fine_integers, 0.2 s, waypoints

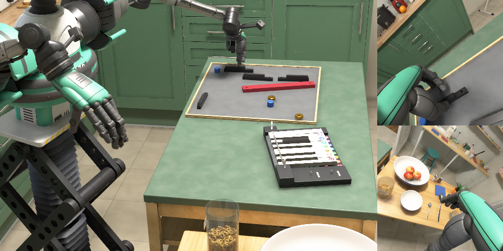R 402 -332 339, 1 0 -100, 100 1 1, 96, tips 15 -12 123, 21 106 124, 4 106 125, -13 107 122, -28 104 102. L 231 798 52, 0 1 -100, 26 -97 -1, 20, tips 15 -30 124, 24 -64 126, 7 -64 126, -10 -40 66, -21 -39 60. Base. Camera 1086 -1215 915, -42 78 -46, 89 45 -4
40236,-33187,33897,22105,22292,89,9600,1496,-1205,12306,2110,10566,12423,396,10633,12532,-1253,10669,12162,-2814,10437,10222,23078,79760,5197,-31095,-4043,-78,1956,1482,-2959,12445,2410,-6419,12568,652,-6412,12561,-978,-4039,6578,-2139,-3898,5975,0,0,0

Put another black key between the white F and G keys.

40231,-33208,33965,22213,22211,-3,9600,1492,-1200,12307,2112,10562,12425,393,10631,12533,-1256,10666,12164,-2815,10434,10224,22980,79685,3915,-31088,-3871,-70,1950,1496,-2954,12443,2408,-6424,12567,651,-6418,12558,-981,-4043,6542,-2089,-3970,5814,-6,20,3
